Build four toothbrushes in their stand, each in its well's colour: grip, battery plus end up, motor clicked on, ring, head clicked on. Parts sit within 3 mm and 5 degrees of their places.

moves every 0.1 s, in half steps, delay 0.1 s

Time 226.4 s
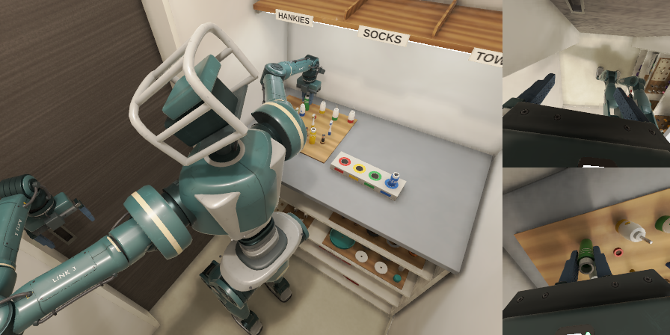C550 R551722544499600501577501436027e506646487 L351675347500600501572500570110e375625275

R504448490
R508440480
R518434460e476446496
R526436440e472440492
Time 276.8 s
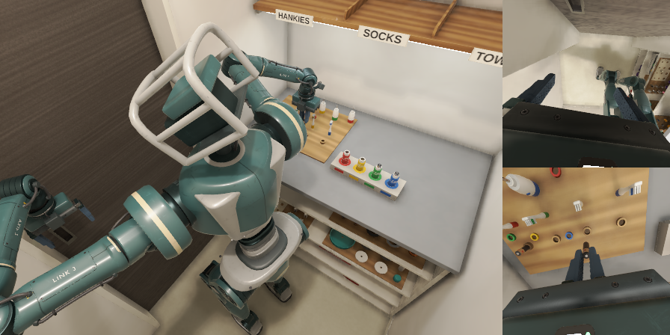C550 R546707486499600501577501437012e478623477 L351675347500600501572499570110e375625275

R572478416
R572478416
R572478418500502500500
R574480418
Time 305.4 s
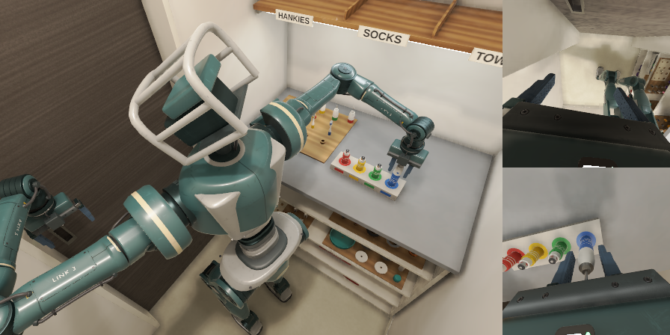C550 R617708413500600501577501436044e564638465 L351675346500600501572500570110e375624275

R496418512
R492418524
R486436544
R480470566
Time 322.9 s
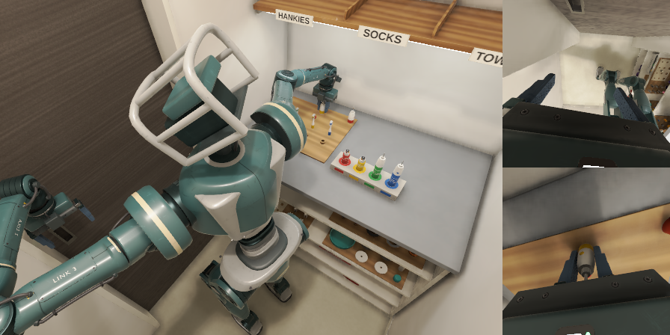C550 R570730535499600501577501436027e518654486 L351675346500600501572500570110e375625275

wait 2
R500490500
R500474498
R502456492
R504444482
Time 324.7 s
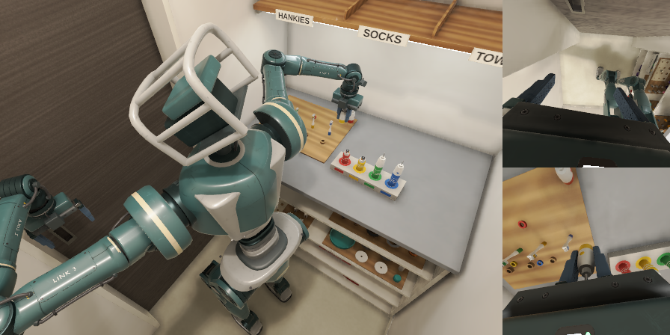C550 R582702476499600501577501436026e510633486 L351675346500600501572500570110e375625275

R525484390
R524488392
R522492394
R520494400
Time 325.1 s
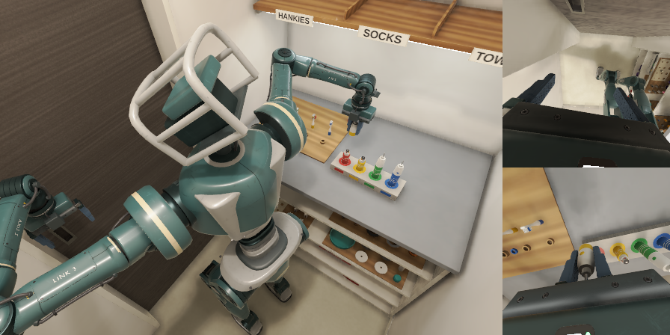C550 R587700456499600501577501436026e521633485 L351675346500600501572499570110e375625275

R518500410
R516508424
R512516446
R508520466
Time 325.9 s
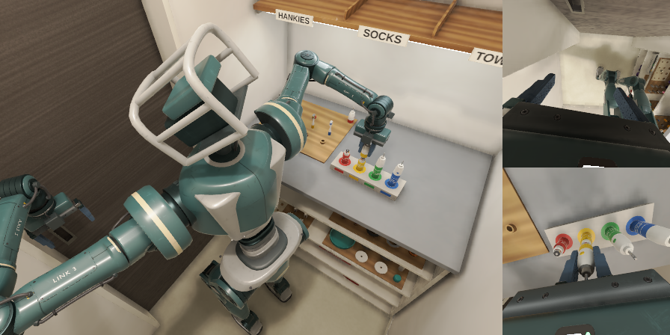C550 R592704434499600501577501436026e536634482 L351675347500600501572500570110e375625275

hold
R500500500
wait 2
R500502500504500498500
R498506498508500492500
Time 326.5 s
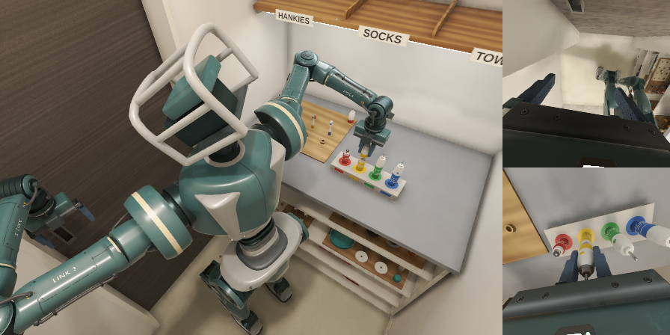C550 R591704434500600501577501436026e536634482 L351675346500600501572500570110e375625275

R498508498512500490500
R498508498512500490500
R498508498512500490500
R498508498512500490500
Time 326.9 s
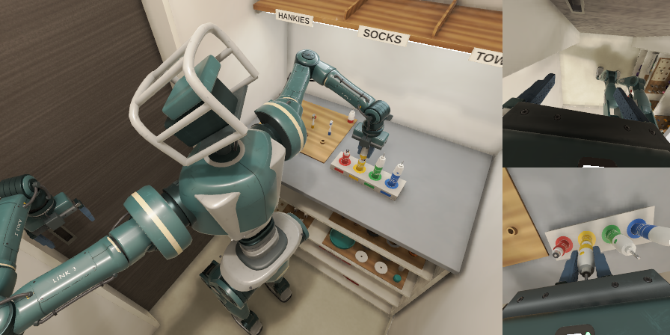C550 R591706434507599509577501436026e537633481 L351675346500600501572500570110e375625275

R498508498510500490500
R498510496508500494500
R496510496
R500508500
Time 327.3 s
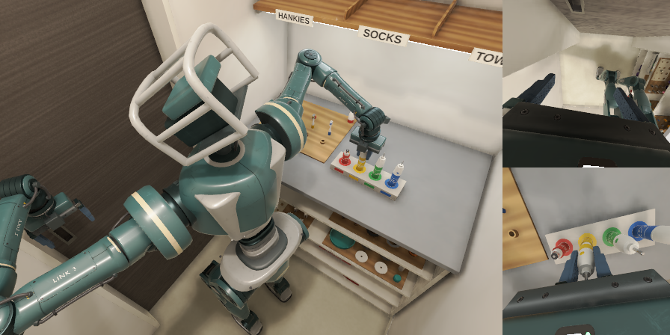C550 R590708433512598516577501436026e538633481 L351675346500600501572500570110e375625275

R504506506
R506506506496500502500
R504506504488500510500
R502506502482500514500
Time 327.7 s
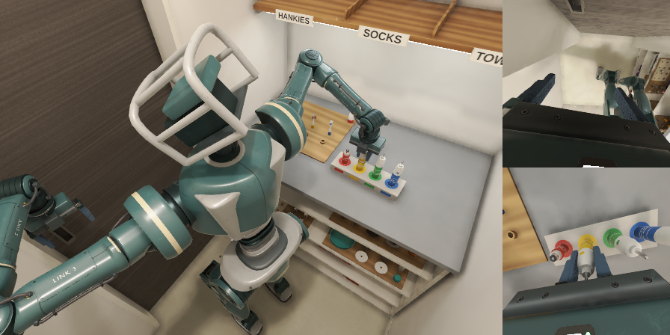C550 R591709434511598514577501436026e538633481 L351675346500600501572499570110e375625275

R500506502480500516500
R500508502484500514500
R500508500
R500510498
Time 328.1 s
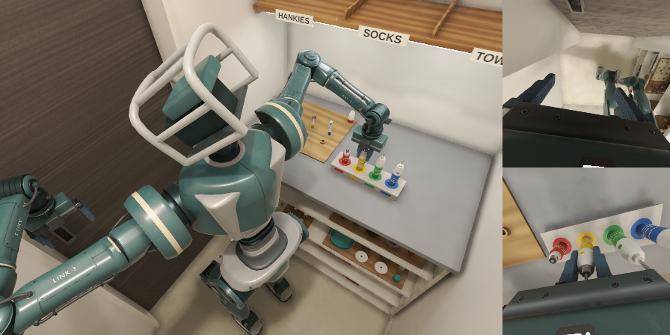C550 R591711435500600501577501436026e537634481 L351675347500600501572500570110e375625275

R500510500500500500500
R500512502
R500518502
R500522502
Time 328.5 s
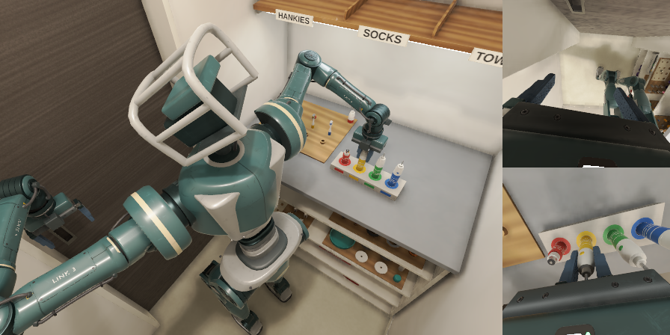C550 R591712434500600501577501436026e538634481 L351675346500600501572499570110e375625275

R500524502
R500528502
R500534502
R502502502
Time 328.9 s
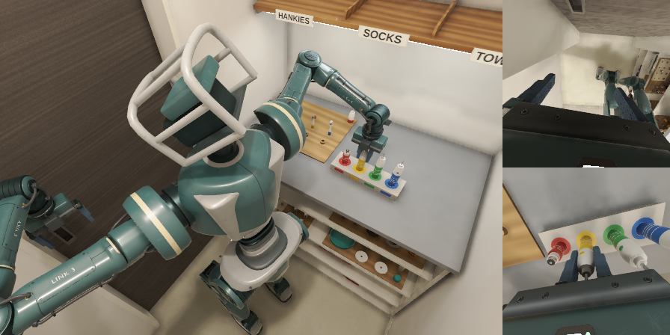C550 R591712434500600502577501436026e538634481 L351675346500600501572499570110e375625275

hold
hold
hold
hold
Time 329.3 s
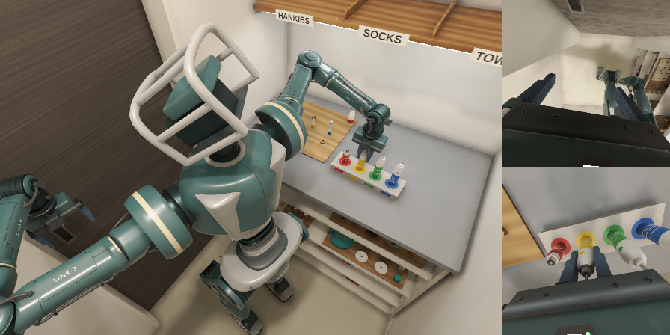C550 R591712434500600501577501436026e538634481 L351675346500600501572499570110e375625275

hold
R500500500
hold
hold
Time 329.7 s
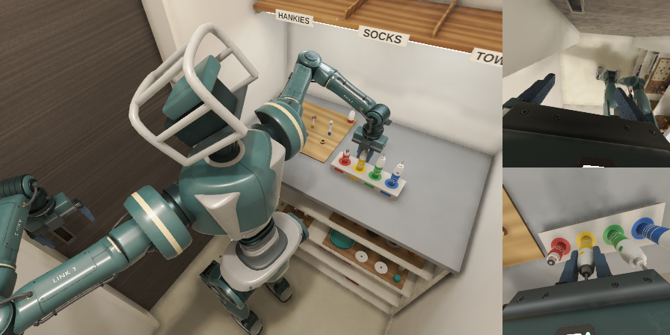C550 R591712434500600501577501436026e538634481 L351675346500600501572499570110e375625275

hold
R500502500500500500518
hold
hold
hold
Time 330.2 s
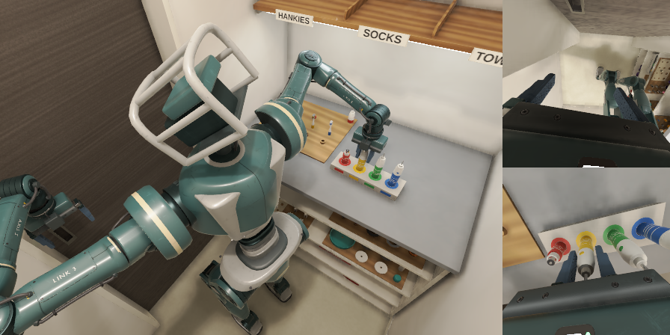C550 R591712434500600501577501436043e538634481 L351675346500600501572500570110e375625275

R500496500
R500480502
R500462502
R498446504
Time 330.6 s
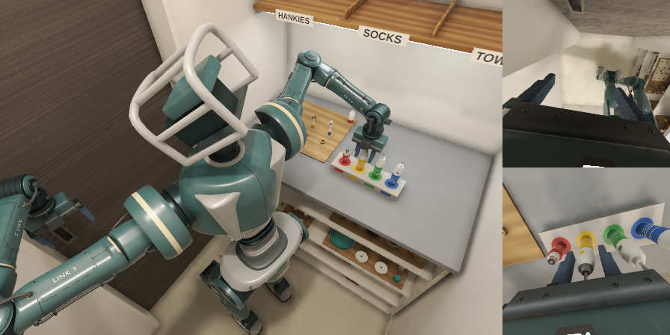C550 R591708435500600501577501436044e536634482 L351675346500600501572500570110e375625275

R500436512
R504442540
R508458566
R510482588
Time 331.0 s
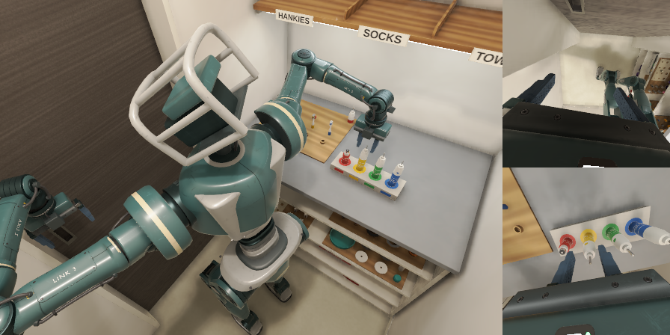C550 R592697440500600501577501436044e530633483 L351675346500600501572500570110e375625275

R512500600
R512510608
R513512610
R513512610
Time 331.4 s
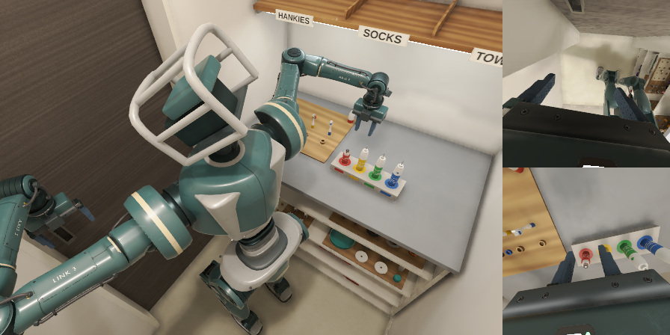C550 R594697462500600501577501436044e523633485 L351675346500600501572499570110e375625275

R514512608
R512512608
R512514608
R514516608
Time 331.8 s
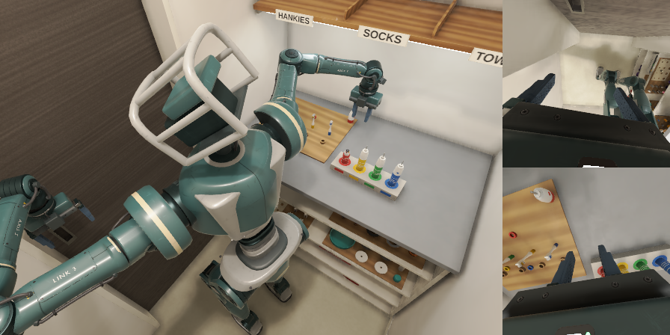C550 R597700488499600500577501436044e523634485 L351675346500600501572499570110e375625275

R514518606
R514522598
R512524584
R508526562
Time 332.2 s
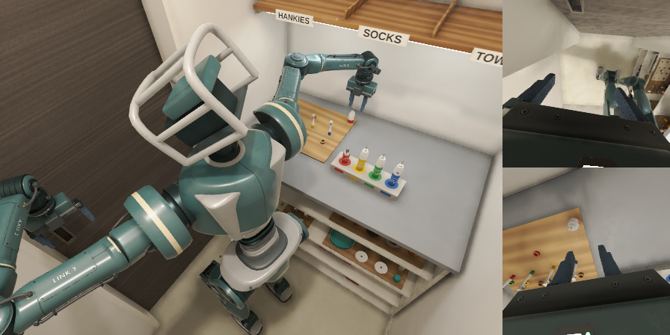C550 R600704509499600500577501436044e530639484 L351675347500600501572499570110e375625275

R506526540
R504520518
R504512504
hold
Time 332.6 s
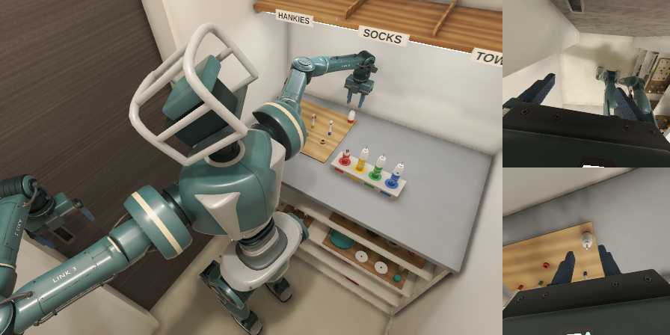C550 R600708515499600501577501436044e533641483 L351675347500600501572499570110e375625275

hold
R500500500
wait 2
R500502500
R500518498
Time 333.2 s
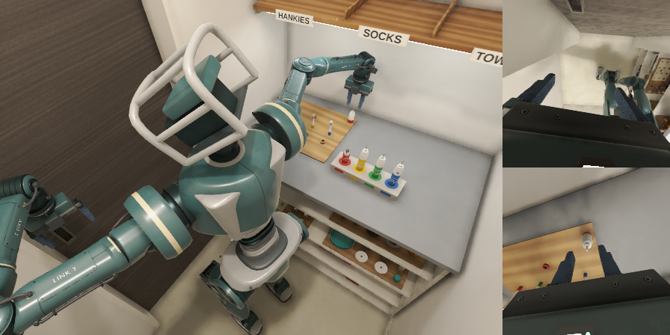C550 R600709515499600501577501436044e533641483 L351675346500600501572500570110e375625275

R502538498
R502556498
R502566500
R500566500
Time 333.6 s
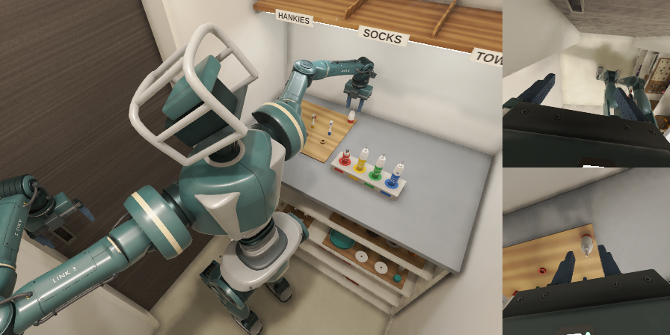C550 R601717514499600501577501436044e535646482 L351675346500600501572499570110e375625275

R500560500
R500544500e514514494
R502528500
R500512500500500502500
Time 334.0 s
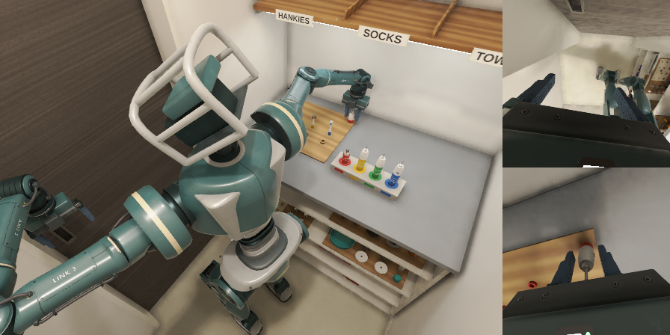C550 R601729514499600501577501436044e538650481 L351675347500600501572499570110e375625275

hold
hold
R500500500500500500460
R500500500500500500460
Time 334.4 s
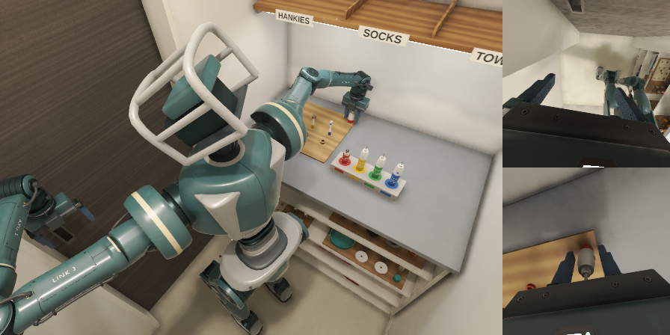C550 R601730514499600501577502436043e539650481 L351675346500600501572499570110e375625275

R500500500500500500460
R500500500500500500466
hold
hold
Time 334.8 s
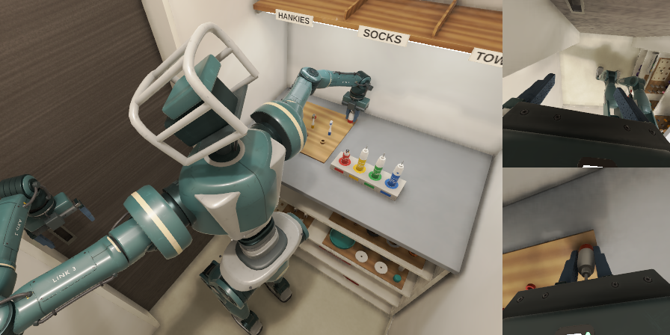C550 R601730514499600501577502436027e539650481 L351675346500600501572500570110e375625275

R500498500
R500486498
R498474492
R492468478
R486468462
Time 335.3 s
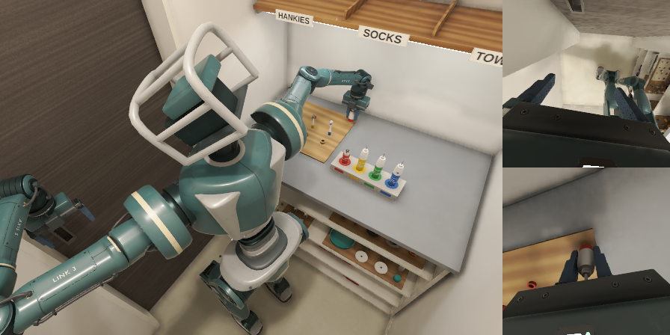C550 R601726513499600501577502436027e536647482 L351675347500600501572500570110e375625275

R480466444
R478464430
R474464418
R472466412e456470508
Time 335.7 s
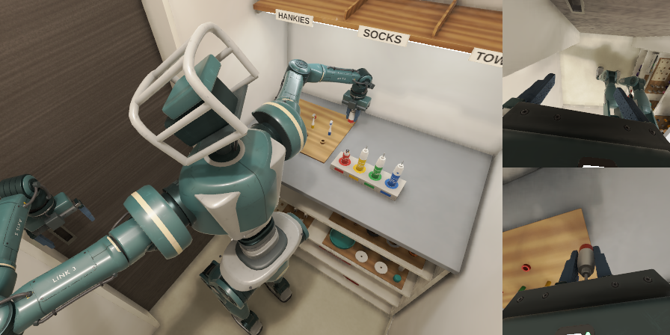C550 R596719500499600502577502436027e525641485 L351675346500600501572500570110e375625275

R470466408498500500500e458470506
R468466404e464474504
R468468402e470480502
R468470402e478480500
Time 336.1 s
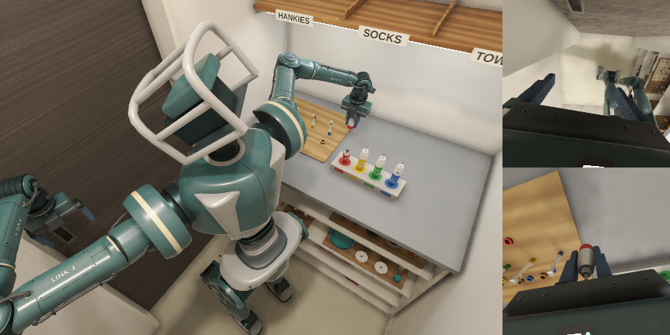C550 R589711478500600502577501436027e517635486 L351675347500600501572500570110e375624275

R470472404 L500500500
R470472406
R472476414
R474480422
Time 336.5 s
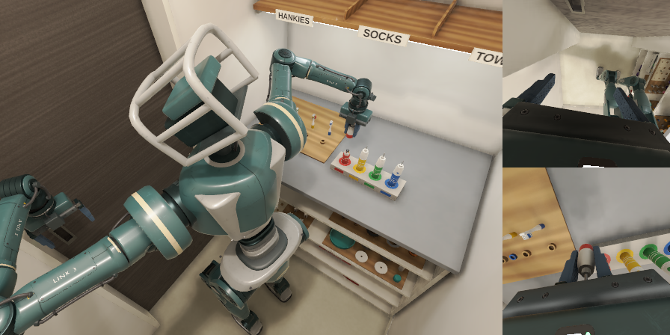C550 R583705458499600501577501436027e515632486 L351675346500600501572500570110e375625275

R478486432
R482492444
R488498462
R494506476
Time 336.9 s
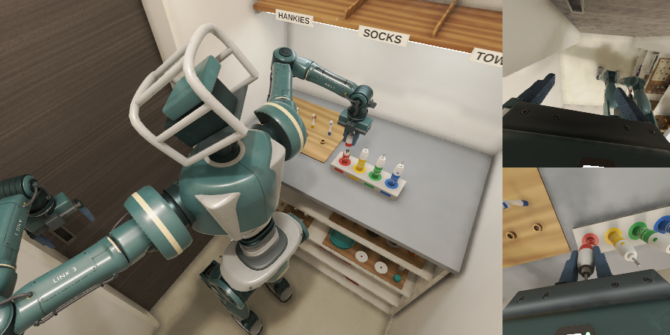C550 R579703447499600501577501436027e517632486 L351675346500600501572500570110e375625275

R498508488
R500506496
R500504500
hold
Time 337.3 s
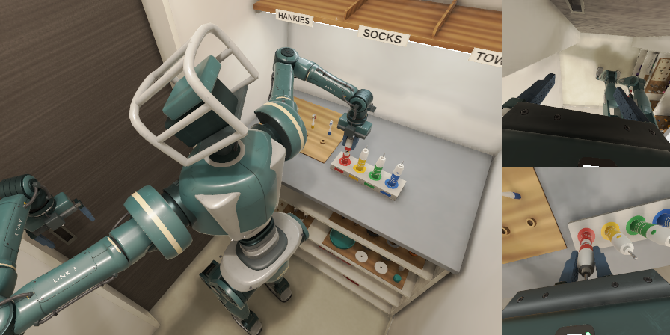C550 R578704445499600501577501436027e518632486 L351675347500600501572499570110e375625275

hold
hold
hold
R500502500504500496500
R498504500510500492500
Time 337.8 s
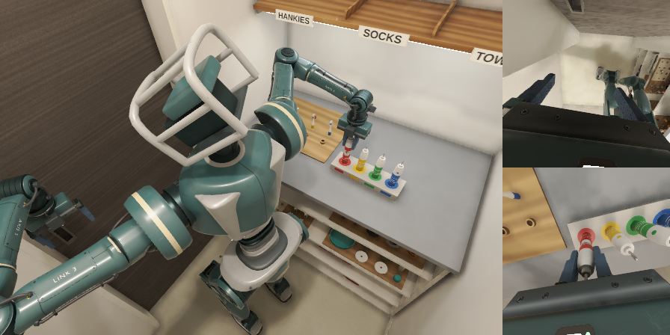C550 R579704445501600503577501436027e518632486 L351675347500600501572500570110e375625275

R498508500514500490500
R498508500514500490500
R498510498512500490500
R498510498512500490500
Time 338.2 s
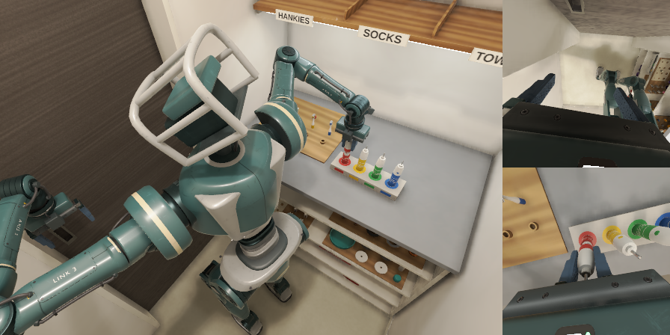C550 R578706445509599513577501436027e519630485 L351675347500600501572500570110e375625275

R498508498510500490500
R498508496506500494500
R498508496
R500508500
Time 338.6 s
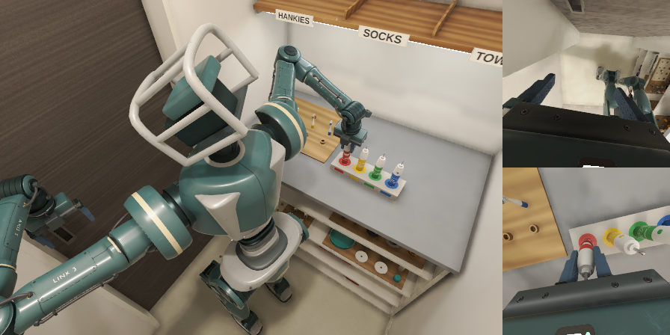C550 R578708444512598517577501436027e520630485 L351675347500600501572500570110e375625275

R504508506
R504506506494500504500
R504506504486500512500
R502506502480500516500
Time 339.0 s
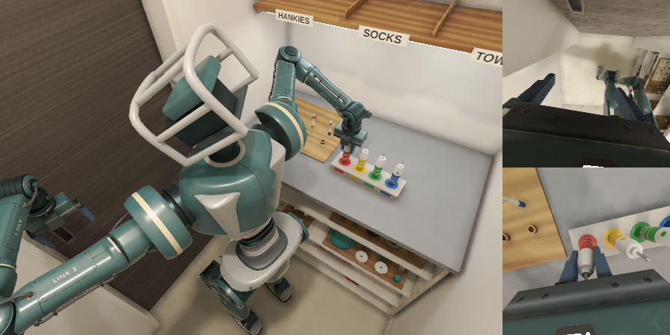C550 R578710445507599510577501436027e520631485 L351675347500600501572499570110e375625275

R502506500480500516500
R500508500486500512500
R500510500
R500510500
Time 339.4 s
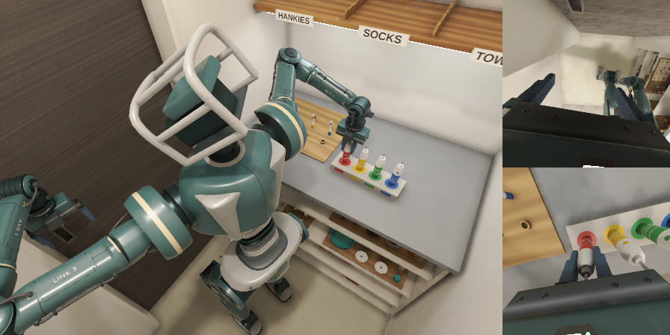C550 R579711445500600501577501436027e520632485 L351675347500600501572499570110e375625275

R500510500
R500514500
R500518500
R500522502
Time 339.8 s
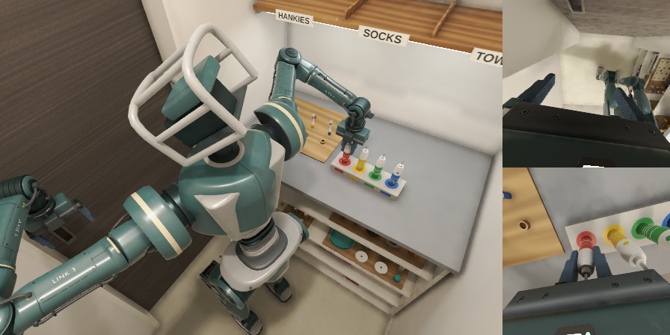C550 R578712445500600502577501436027e521632485 L351675346500600501572499570110e375625275

R500526502
R500530502
R502502502
hold
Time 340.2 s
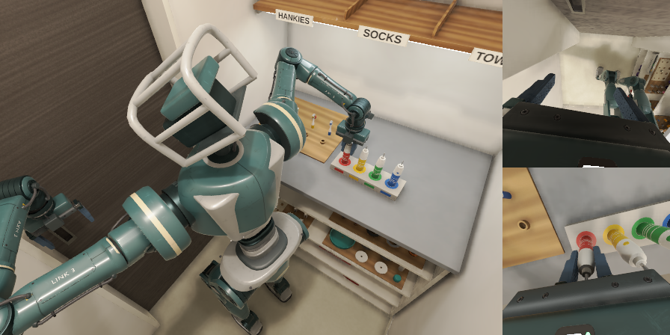C550 R579712445500600502577501436027e521632485 L351675347500600501572499570110e375625275

hold
hold
hold
hold
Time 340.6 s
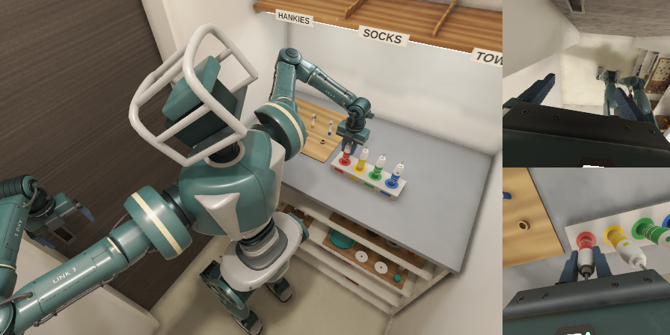C550 R579712445500600502577501436027e521632485 L351675347500600501572499570110e375625275

R500500500
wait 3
R500500500500500500510
hold
hold
